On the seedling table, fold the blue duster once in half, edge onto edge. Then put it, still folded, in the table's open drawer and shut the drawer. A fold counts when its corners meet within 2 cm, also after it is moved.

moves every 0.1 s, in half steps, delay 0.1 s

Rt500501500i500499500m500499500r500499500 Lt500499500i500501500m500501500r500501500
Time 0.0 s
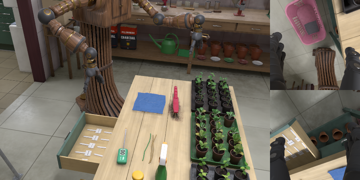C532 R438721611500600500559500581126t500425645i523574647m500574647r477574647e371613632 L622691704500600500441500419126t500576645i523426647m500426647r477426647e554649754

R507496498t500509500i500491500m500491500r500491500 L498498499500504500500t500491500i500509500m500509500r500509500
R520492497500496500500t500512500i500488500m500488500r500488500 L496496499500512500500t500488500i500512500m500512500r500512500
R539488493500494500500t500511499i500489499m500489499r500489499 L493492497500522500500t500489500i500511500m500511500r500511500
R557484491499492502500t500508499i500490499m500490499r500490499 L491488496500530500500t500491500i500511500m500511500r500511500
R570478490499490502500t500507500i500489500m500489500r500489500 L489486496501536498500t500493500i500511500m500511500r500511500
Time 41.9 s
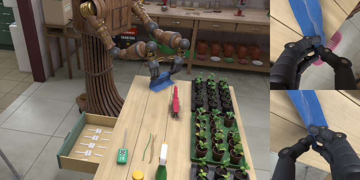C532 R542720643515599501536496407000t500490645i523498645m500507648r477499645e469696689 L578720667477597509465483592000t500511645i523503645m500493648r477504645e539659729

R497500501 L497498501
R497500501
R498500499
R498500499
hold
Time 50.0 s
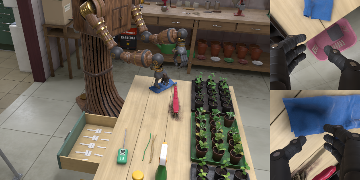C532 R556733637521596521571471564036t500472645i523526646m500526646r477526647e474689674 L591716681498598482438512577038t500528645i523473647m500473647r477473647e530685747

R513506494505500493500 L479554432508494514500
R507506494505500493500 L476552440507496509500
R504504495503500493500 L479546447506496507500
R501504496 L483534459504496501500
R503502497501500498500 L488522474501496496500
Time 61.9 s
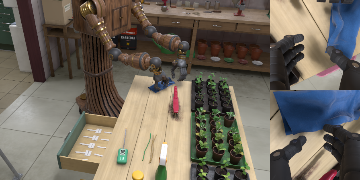C532 R556735639528593526569462562036t500472644i523525647m500526646r477526646e471691673 L586727657488597478433508574044t500532645i523471647m500471647r477471647e537669735

R513480533507500503500 L532474561513500494500t500498500m500502500
R515488544509500504500 L538480568515500493500t500494499i500504499m500504499r500504499
R517496556511500504500 L540488571515500493500t500498500i500501500m500501500r500501500
R517498558513500505500 L538488568513498494500t500496499i500502500m500502500r500503500
R517498558513500505500 L537488567513498494500t500500501m500500501r500500501
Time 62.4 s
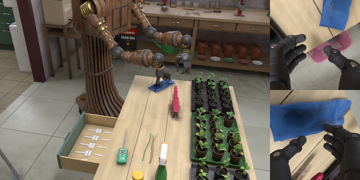C532 R560730649525591532570460559036t500472644i523525647m500526646r477526646e475690677 L596721674494599490433504575037t500528645i523473646m500474646r477474646e538674740

R517498558511500506500 L532492557513500494500i500501500r500500499
R516498555511500506500 L525494546510500495500t500501500r500499500
R513498545509500504500 L518494532506500496500
R508498531507500503500 L511496521505500498500m500500499
R503500516
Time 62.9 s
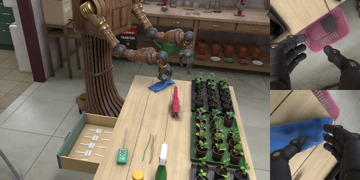C532 R565730665520588542572457554036t500472644i523525647m500526646r477526646e480688684 L604718690499600499433500574037t500528645i523474646m500474647r477474647e541677746

hold
hold
L500498500
hold
hold
hold
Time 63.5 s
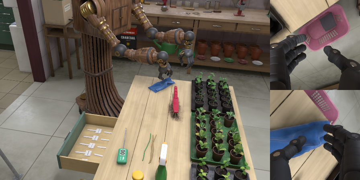C532 R565730666520588543573457554036t500472644i523525647m500526646r477526646e480688685 L605718690499600500433499574037t500528645i523474646m500474646r477474647e542676746

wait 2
R502512501 L498488510496500494500
R503524499 L499472521493500489500
R502526494498500499500 L495456535489500485500
R500522489494500498500 L498440546484500479500
R498516482491500496500 L496434562483500477500
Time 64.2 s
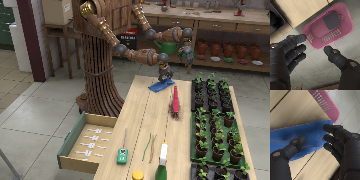C532 R566735665520588542572458554036t500472644i523526647m500526646r477526646e480688684 L604711696509599493433511574037t500528645i523474646m500474646r477474647e536685751

R498508476487500495500 L494432573482500474500
R497502473485500494500 L494438583482500474500
R497502473484498496500 L496446590482500474500
R497504473484500496500 L496450595482500474500
R497502473486500497500 L498454596483500477500
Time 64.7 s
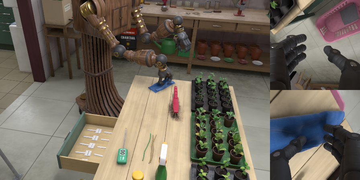C532 R565737658523592531570462560036t500472644i523526647m500526646r477526646e478690684 L604694717533591476440541569037t500528645i523474646m500474646r477474647e532698773

R493502474488500498500 L498458585486500480500
R488502474491500496500 L497464571487500482500
R484502475 L495474552490500488500
R479500475 L496484533494500493500
R479500477 L499492515497500497500
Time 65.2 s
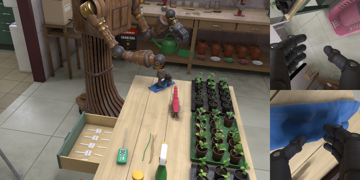C532 R562738650526594523570465563036t500472644i523526647m500526646r477526646e474692682 L603684737548580465448558563037t500528645i523474646m500474646r477474647e538698805

R481500478
R481496478 L500500500
R480492480
R483480487
R488466493499500502500
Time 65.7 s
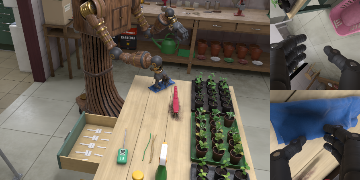C532 R557737644526594523570465563036t500472644i523525647m500526646r477526646e471693678 L603683738549580464449559563037t500528645i523474646m500474646r477474647e538697807

R482468497494500511500
R473478503488498519500
R467490507484498526500
R464500510482498530500
R466502511485498529500
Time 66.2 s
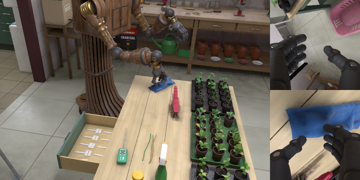C532 R549731645511598514573483566036t500472644i523526647m500526646r477526646e474692684 L603683738549580464449559563037t500528645i523474646m500474646r477474647e538697807

R474502507487500523500
R484502503493500512500
hold
R498500499499500502500
hold
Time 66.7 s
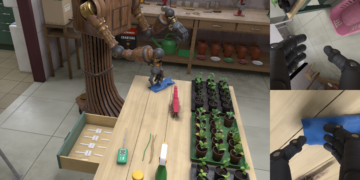C532 R544732646497600507574497567036t500472644i523526647m500526646r477526646e476692687 L603683738549580464449559563037t500528645i523474646m500474646r477474647e538697807

hold
R501512503503500499500
R502526505505500498500
R500532506
R502530505501500498500
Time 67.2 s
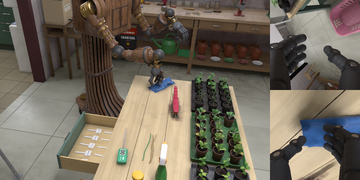C532 R545736646497600509574496567036t500472644i523526647m500526646r477526646e475693687 L603683738549580464449559563037t500528645i523474646m500474646r477474647e538697807

R502526505498500499500
R501518503496500499500
R499510502
hold
hold
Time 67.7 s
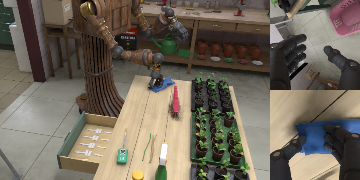C532 R545741647498600508574496567036t500472644i523526647m500526646r477526646e474693688 L603683738549580464449559563037t500528645i523474646m500474646r477474647e538697807

hold
R500500500
R500502500
R498504499
R498506499
Rt500504500i500495500m500495500r500495500
hold
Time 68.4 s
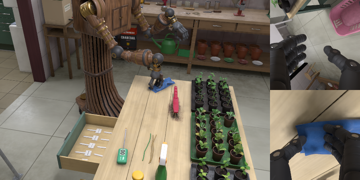C532 R545741647498600507574496567035t500473644i523525647m500526646r477526646e474693688 L603683738549580464449559563037t500528645i523474646m500474646r477474647e538697807

Ri500495500m500495500
R499506502t500503501i500495500m500495500r500495500
Rt500503501i500495500m500495500r500495500
Rt500504501i500495500m500495500
Rt500504500i500495500m500495500r500495500
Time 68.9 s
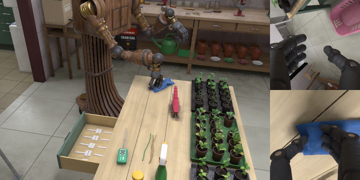C532 R545741647498600507574497567024t500477645i523518647m500518647r477519646e474693688 L603683738549580464449559563037t500528645i523474646m500474646r477474647e538697807

R499506502t500505500i500495500m500495500r500495500
Rt500505500i500495500m500495500r500495500
Ri500495500m500495500r500495500
R500504500t500504500i500495500m500495500r500495500
Rt500504500i500495500m500495500r500495500
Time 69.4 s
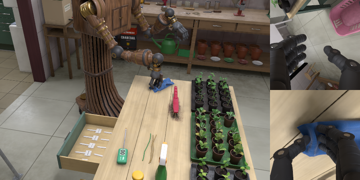C532 R545741647498600507574497567011t500482645i523511647m500511647r477513646e474693688 L603683738549580464449559563037t500528645i523474646m500474646r477474647e538697807

R500506500t500504500i500495500m500495500r500495500
Rt500504500i500495500m500495500r500495500
Rt500504501i500495500m500495500
Ri500494499m500494499r500496500
Rt500499500i500495500m500493499r500495500
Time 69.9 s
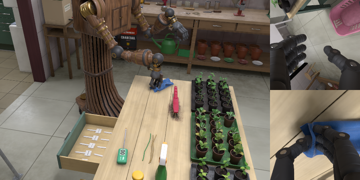C532 R545741647498600507574496567004t500486645i523504647m500507648r477506646e474693688 L603683738549580464449559563037t500528645i523474646m500474646r477474647e538697807

Rm500496499r500495500
Rt500502499i500500499m500496498r500500499
R497506501t500506498i500499498m500495497r500500499
Rt500510497i500498498m500493497r500499499
Rt500511497i500497499m500492497r500497499
Rt500510497
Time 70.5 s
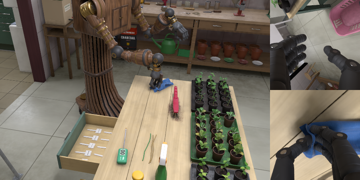C532 R545741647498600507574496567002t500487644i523500645m500507648r477503646e474694688 L603683738549580464449559563037t500528645i523474646m500474646r477474647e538697807

hold
hold
hold
R500490500502500501500
R500478500504500500500
R500466500
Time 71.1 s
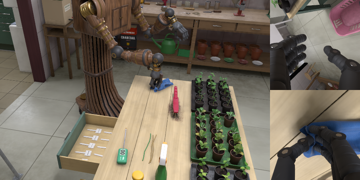C532 R545741647498600508574496567000t500489644i523498645m500507648r477501645e474693688 L603683738549580464449559563037t500528645i523474646m500474646r477474647e538697807

R498458499503500499500i500499500
R499460502503500499500
R500472500
R500486500
Rm500491496
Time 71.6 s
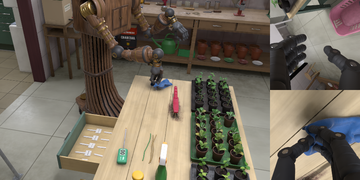C532 R545731647499599510574494567000t500489644i523498645m500507648r477501645e475692687 L603683738549580464449559563037t500528645i523474646m500474646r477474647e538697807

hold
hold
R493490495498498493500
R483480487495496485500
R474468479493494480500
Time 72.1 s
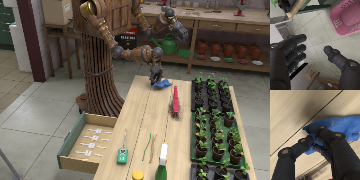C532 R543729646504600509572491568000t500489644i523498645m500507648r477501645e472694687 L603683738549580464449559563037t500528645i523474646m500474646r477474647e538697807

R465458474491494478500
R455448466490492475500
R451440460490490475500
R450438458491488478500
R450440458493488480500r500499500
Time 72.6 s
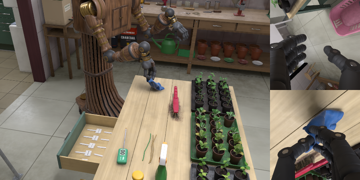C532 R533716637525597502564482574000t500490644i523498645m500508648r477501645e460700682 L603683738549580464449559563037t500528645i523474646m500474646r477474647e538697807

R446444456493488485500m500490496
R443448453493488491500
R441456448495488496500i500499499
R436464444497488503500
R432472438497488507500
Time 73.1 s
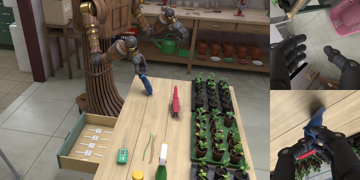C532 R516701622533594499552482583000t500490644i523497645m500508648r477500645e435696656 L603683738549580464449559563037t500528645i523474646m500474646r477474647e538697807

R430480435498488512500
R429486435497488514500
R428488436498488516500
R428490436498488516500
R429490435498488516500
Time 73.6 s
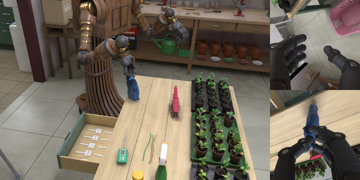C532 R498697606522598500545490589000t500490644i523497644m500508648r477500645e420685640 L603683738549580464449559563037t500528645i523474646m500474646r477474647e538697807

R429490435499488515500
R428490436499486515500
R428490436500486513500
R428490436498488510500
R426490436496488509500
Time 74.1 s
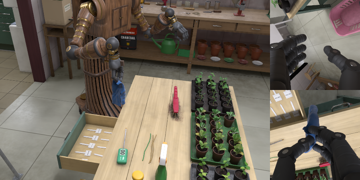C532 R475694586508600501533496594000t500490644i523496644m500508648r477500645e403667629 L603683737549580464449559563037t500528645i523474646m500474646r477474647e538697807

R428490436496486509500
R429490439499488508500
R434492443500488506500
R443492448499490504500
R454494459499492504500
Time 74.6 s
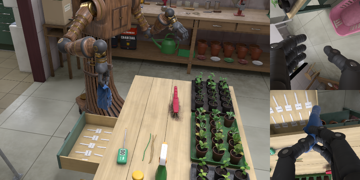C532 R457692569502600501522499597000t500490644i523497644m500508648r477500645e394655625 L603683737549580464449559563037t500528645i523474646m500474646r477474647e538697807

R468496473499494504500
R480496484
R492498493
hold
hold
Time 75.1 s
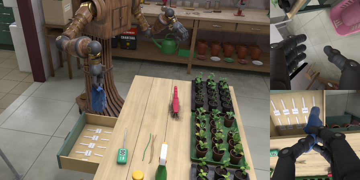C532 R452691565501600500520499598000t500490644i523496644m500508648r477500645e393653625 L603683738549580464449559563037t500528645i523474646m500474646r477474647e538697807

hold
hold
hold
hold
hold
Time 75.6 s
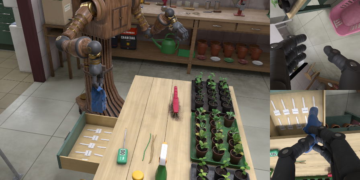C532 R452691565501600500520500598000t500490644i523496644m500508648r477500645e393653625 L603683737549580464449559563037t500528645i523474646m500474646r477474647e538697807

hold
R500504500e498506499 L499506502e500506500
R500516500e498516499 L499518502e500518500
R498530499e498530499 L500530500e500530500
R500540500e500538500 L500538500e500538500
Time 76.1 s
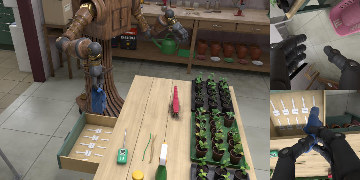C532 R451695565501600500520500598000t500490644i523496644m500508648r477500645e393656625 L603687738549580464449559563037t500528645i523474646m500474646r477474647e538701807

R500548500e499544502 L500548500e495544502
R500550500e499544502 L500550500e493544502
R499540502e500540500 L500540500e498540499
R499536502e500538500 L500536500e503538499
R500536500e500540500 L500538500e502540501
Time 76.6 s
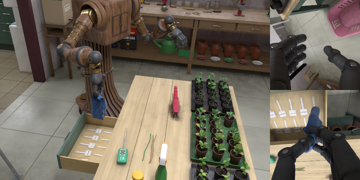C532 R451707565500600500520499598000t500490644i523496644m500508648r477500645e393666625 L603699738549580464449559563037t500528645i523474646m500474646r477474647e537711807

R500538500e500540500 L500540500e500540500
R500540500e500540500 L500538500e500540500
R500540500e500540500 L499538502e500540500
R500538500e500540500 L499538502e502540501
R500538500e500540500 L500538500e501540498
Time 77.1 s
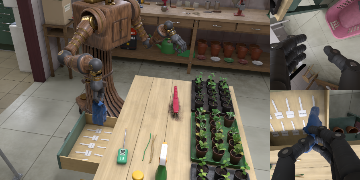C532 R452718565501600500520500598000t500490644i523496644m500508648r477500645e393677625 L603710738549580465449559563037t500528645i523474646m500474646r477474647e537722807

R500538500e500538500 L500538500e501540498
R500538500e500540500 L498540499e500540500
R499538502e500540500 L498540499e500540500
R499532502e498536499 L500532500e505538498
R500522500e501530498 L499520502e510530495
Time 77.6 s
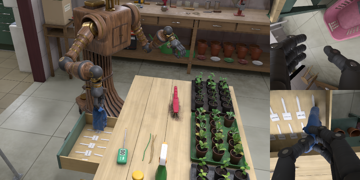C532 R452730565501600500520500598000t500490644i523496644m500508648r477500645e393690625 L603722737549580464449559563037t500528645i523474646m500474646r477474647e537735807

L499508502
hold
hold
hold
hold
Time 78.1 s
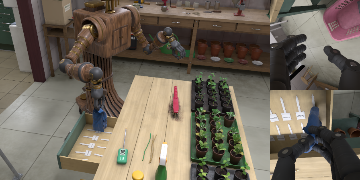C532 R452731565501600500520500598000t500490644i523496644m500508648r477500645e393692625 L603723738549580464449559563037t500528645i523474646m500474646r477474647e538737807

hold
R497506492497498501500
R494514483496498500500
R494524472493500502500 L500500500
R493530461489500502500
